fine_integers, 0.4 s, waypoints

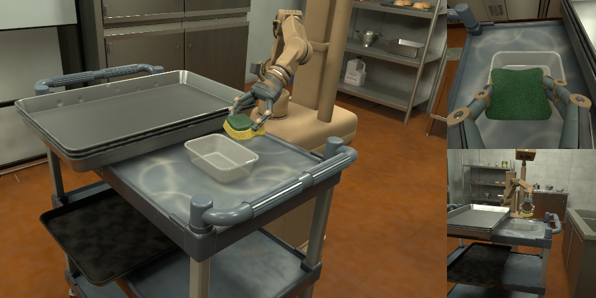R 466 249 977, 77 -1 -64, -1 -100 1, 62, tips 0 -42 122, 10 32 123, -10 37 124. Camera 1107 862 1343, -61 -65 -45, -74 67 5
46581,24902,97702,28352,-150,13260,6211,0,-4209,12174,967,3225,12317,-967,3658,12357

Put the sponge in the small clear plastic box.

52589,23951,96874,28284,-158,13409,4655,0,-3763,12182,967,3009,12308,-967,3046,12308
